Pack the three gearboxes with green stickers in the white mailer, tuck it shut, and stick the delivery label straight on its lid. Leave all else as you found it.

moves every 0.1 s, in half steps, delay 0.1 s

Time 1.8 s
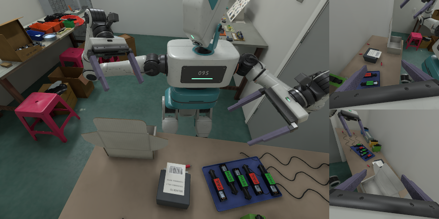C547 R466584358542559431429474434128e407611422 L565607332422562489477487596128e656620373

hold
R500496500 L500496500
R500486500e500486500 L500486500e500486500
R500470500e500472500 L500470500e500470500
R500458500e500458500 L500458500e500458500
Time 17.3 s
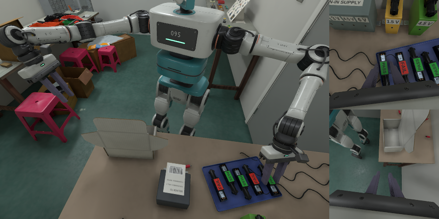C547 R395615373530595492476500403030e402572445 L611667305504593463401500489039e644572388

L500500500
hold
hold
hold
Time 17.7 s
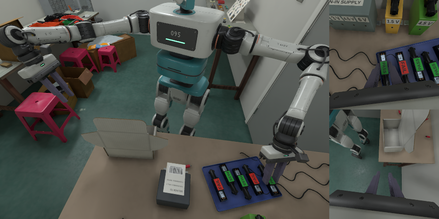C547 R395615374530595492476500403030e402572445 L611667305504593463401500489026e644572388

hold
L500496500
L500476502500500500496
L497450506
L494424511
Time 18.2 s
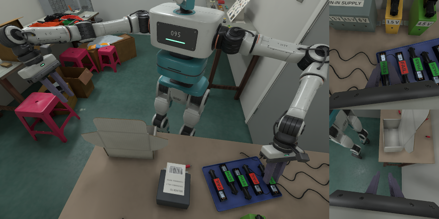C547 R395615373530595492476500403030e402572445 L611665305504593463401500488026e645571389

L488410517500502500500
L460418527500508500500
L433440538500512500500e505504507
L414466543500514500500
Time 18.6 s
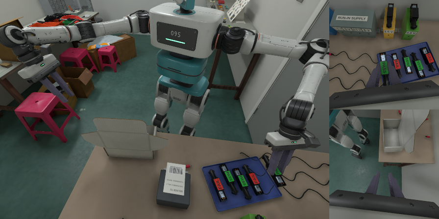C547 R395615374530595492476500403030e402572445 L607647309503593462400500491026e648568395

L403486546502516500500
L401494550502516500500
L401494548502516500500
L401494548500516500500
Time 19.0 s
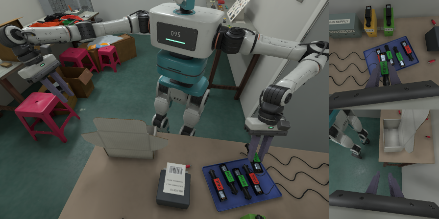C547 R395615373530595492476500403030e402572445 L587642319499593462400500502026e646570391

L401494548500516500500
L401494550502516500500
L401494548502516502500
L401494548500516502500e450510437
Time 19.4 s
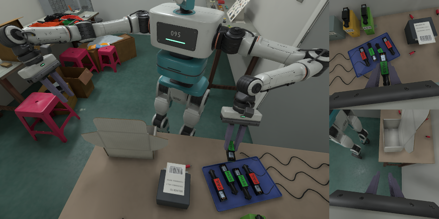C547 R395615374530595492476500403030e402572445 L565641330495593463401501514026e639573380

L401494548500518500500e434508431
L401492548500518500500
L403494548502516500500
L401494546502516500500
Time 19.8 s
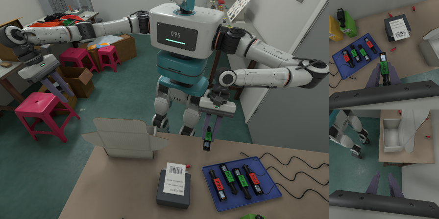C547 R395615374530595492476500403030e402572445 L544639340490593464404500527026e626576366

L400494543500516500500
L397494535500516502500
L394496526500516502500
L391498516500514502500e395500470
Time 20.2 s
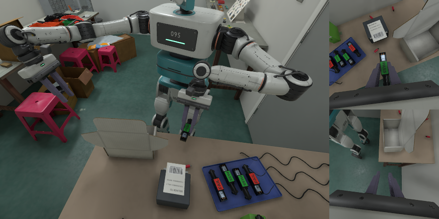C547 R395615373530595492476500403030e402572445 L522638350486593465408500538026e604578353

L390500506500514502500
L392500494500512500500
L393502488500512500500
L395502482500512502500
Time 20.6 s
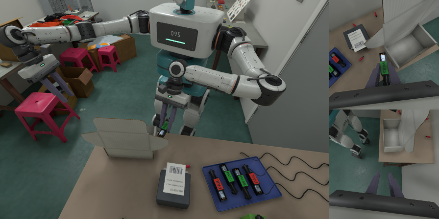C547 R395615374530595492476500403030e402572445 L498638351483593467412501547026e580579348

L404502481499510504500
L423500484499508504500
L447500489500506502500
L473500492
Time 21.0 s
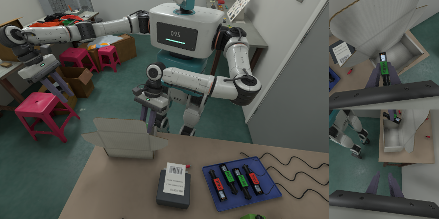C547 R395615373530595492476500403030e402572445 L478639348480593469415500553026e563579349

L490500497
hold
hold
hold
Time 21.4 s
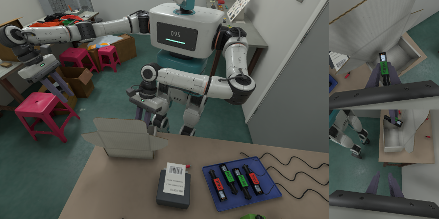C547 R395615374530595492476500403030e402572445 L474639347479593469416500554026e561579350

hold
L501524492
L500550484
L502572486
L501582494
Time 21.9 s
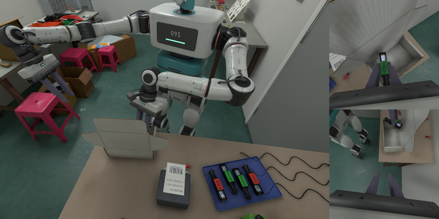C547 R395615374530595492476500403030e402572445 L474644345480593469416500554026e561582350

L500584500
L500576502
L500558500
L500538500500500500510e499512504
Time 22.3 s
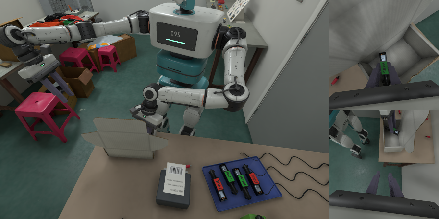C547 R395615373530595492476500403030e402572445 L474662345480593469416500554026e561591352

L500518500500500500506
L498504500
hold
hold
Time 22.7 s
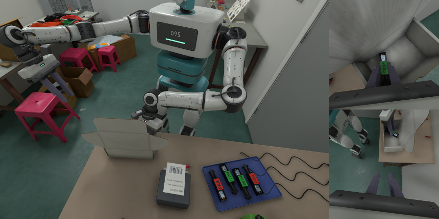C547 R395615374530595492476500403030e402572445 L474667345480593469416500554032e561593353

hold
L502496500
L502474500
L500448500
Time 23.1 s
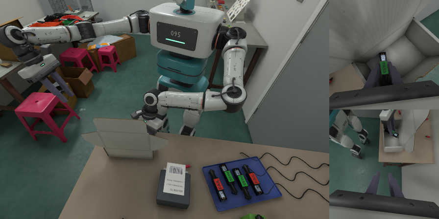C547 R395615374530595492476500403030e402572445 L474667345480593469416500554032e561593353

L498420500
L502404500500500500510
L518402504
L539414507500496498500
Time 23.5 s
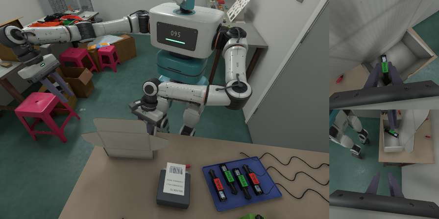C547 R395615374530595492476500403030e402572445 L474651345479593469416500554032e562585351

L571446513500492498500
L596480519500490500500
L611496517500488500500e595490496
L613502513502486498500
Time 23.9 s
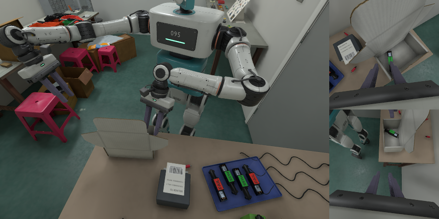C547 R395615374531595492476500403030e402572445 L488638347481592467414500551042e574580348

L612504505502486498500
L612506494502484498500
L612508478500480498500
L607512466500478498500
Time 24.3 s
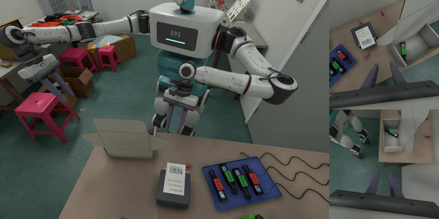C547 R395615374531595492476500403030e402572445 L513638348484593466409499541042e596579351

L603514453502478498500
L598514444502478498500
L595514440500476498500
L593514438500476498500
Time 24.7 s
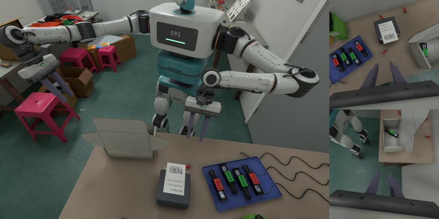C547 R395615374531595492476500403030e402572445 L535641339490593465403499526042e617578360

L593514438500476500500e561486546
L595516438500478500500e553484545
L593514438500478500500
L593516440500476498500
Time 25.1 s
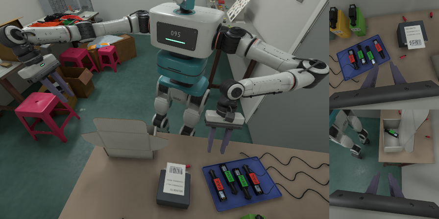C547 R395615374530595492476500403030e402572445 L556644325496593464400499508042e630575370

L591514439500476498500
L584512442500478500500
L568510456500484500500
L546506470498490500500
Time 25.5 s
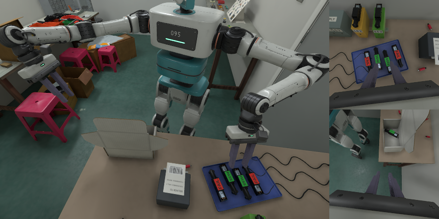C547 R395615374530595492476500403030e402572445 L575647312503594465400500491042e636574376

L522502483498494500500
L509500493
hold
hold
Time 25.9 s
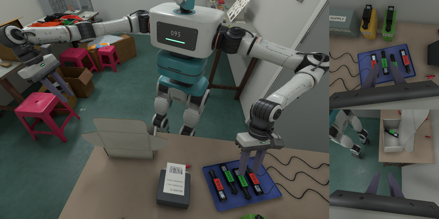C547 R395615374530595492476500403030e402572445 L582648308505593465401499486042e637574377

hold
hold
L499518496500498500496
L499536490
L502550486
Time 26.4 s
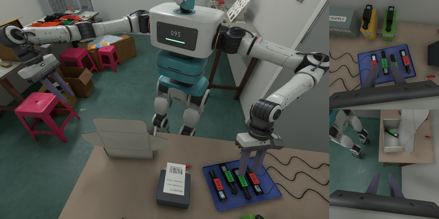C547 R395615374530595492476500403030e402571445 L582649307505593464401500485042e637574377

L502554482
L502552484
L502544484500498500500
L504534486
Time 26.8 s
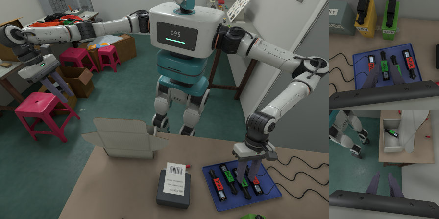C547 R395615373530595492476500403030e402571445 L582661304505593465401500485038e634577374

L501528490
L501516494
L500506498
hold
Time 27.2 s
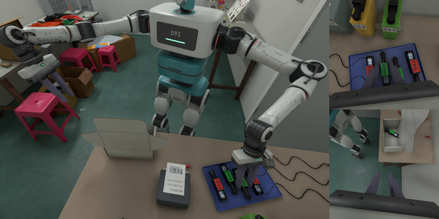C547 R395615373530595492476500403030e402571445 L582667301505593465401500484038e632579372

L500500500500500500485
hold
hold
hold
hold
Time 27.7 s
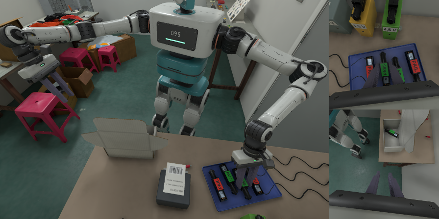C547 R395615374530595492476500403030e402571445 L582667301505593465401500484026e632579372

hold
L500496500
L500476502500500500496
L499450506
L494424511500502500500
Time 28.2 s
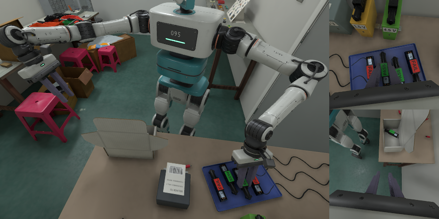C547 R395615373530595492476500403030e402572445 L582665302505593465401500484026e633579373

L488408517
L464420532500508500500
L438440544500514498500e493488489
L418466554500516498500e483496480
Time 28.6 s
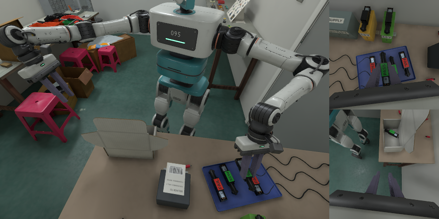C547 R395615374530595492476500403030e402571445 L579647306504593464401499487026e635575375

L410482557500518500500e473504472
L408494558502520500500e470502468
L408494558502520500500e461502463
L408492558502520500500e453506460
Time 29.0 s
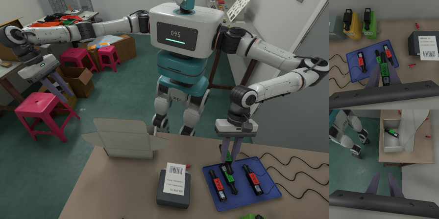C547 R395615374530595492476500403030e402572445 L560642318500593464400500501026e630575369

L406492558500520502500
L407494560500520502500
L407494560502520500500
L408492558502520500500
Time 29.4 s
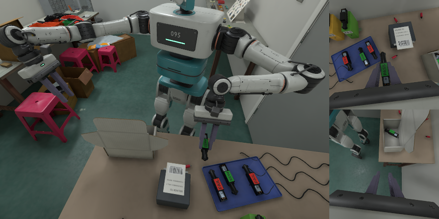C547 R395615374530595492476500403030e402572445 L540641331494593464401500516026e618577361

L408492558500518500500
L406492556500518500500
L404492554500520500500
L401494546500520502500e406496478
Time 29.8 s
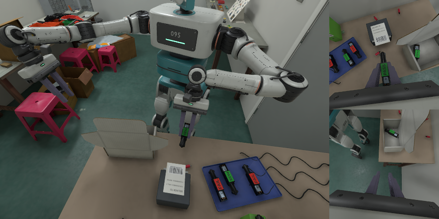C547 R395615374530595492476500403030e402572445 L519639344490593465404501529026e600579352

L397496535500518502500
L394498522502516502500
L392500512502516500500
L391500498500514502500
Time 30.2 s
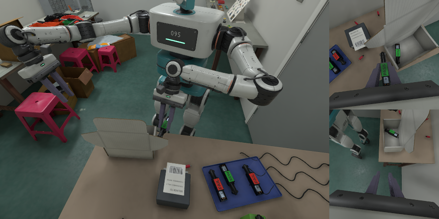C547 R395615374530595492476500403030e402572445 L497638352485593468409500542026e578579348

L393500488500512502500
L395502482500512502500
L402502481498512502500
L423502484498508502500
